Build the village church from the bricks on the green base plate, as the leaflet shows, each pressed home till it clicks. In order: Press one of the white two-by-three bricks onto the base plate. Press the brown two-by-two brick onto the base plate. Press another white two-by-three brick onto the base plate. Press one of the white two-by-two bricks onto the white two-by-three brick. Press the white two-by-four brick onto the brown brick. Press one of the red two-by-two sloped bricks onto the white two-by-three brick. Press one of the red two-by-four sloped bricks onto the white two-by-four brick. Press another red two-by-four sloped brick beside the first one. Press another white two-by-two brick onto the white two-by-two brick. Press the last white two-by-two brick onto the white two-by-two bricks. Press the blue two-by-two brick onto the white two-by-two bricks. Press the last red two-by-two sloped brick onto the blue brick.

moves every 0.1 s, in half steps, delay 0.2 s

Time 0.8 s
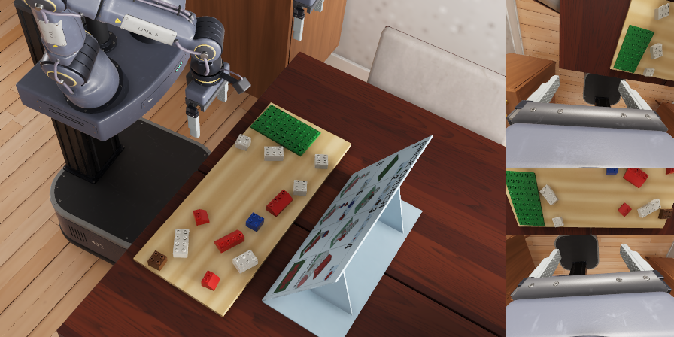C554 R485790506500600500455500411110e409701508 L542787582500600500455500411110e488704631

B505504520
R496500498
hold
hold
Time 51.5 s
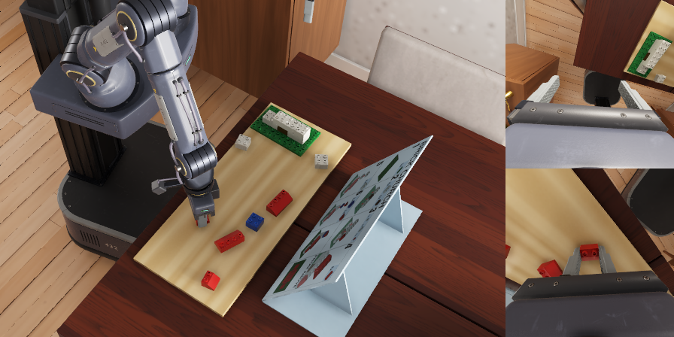C554 R476842470500600500471500596031e454715502 L546787595500600500463500407110e488704641

hold
R505466513500490500500
R517434529500476500500
R530430552499458498500
R539446572500440500500
R544464581500434500500
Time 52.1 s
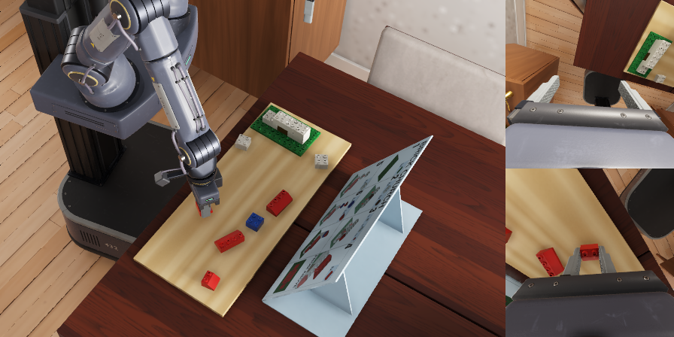C554 R480832476501600500455500589031e448709509 L546787595500600500463500407110e488704641

R548474583500432500500
R545484582500432500500
R546488584500430500500e508498514
R546494584500430500500e514502513
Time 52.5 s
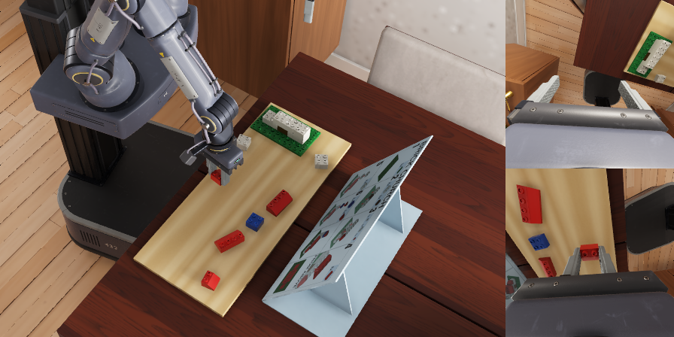C554 R488826491500600500422500562031e447706514 L546787595500600500463500407110e488704641

R547496581500432500500
R545498582502432499500
R544500581502432499500
R545500582500430500500
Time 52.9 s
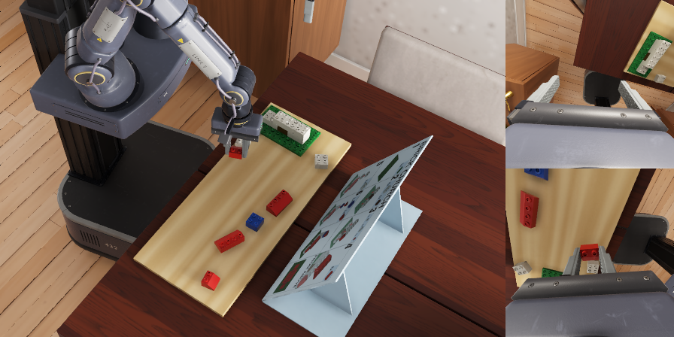C554 R498825508500600499401500516031e449706518 L546787595500600500463500407110e488704641

R545502582500432500500
R547502581502432499500
R547504581502432499500
R546504580500432500500
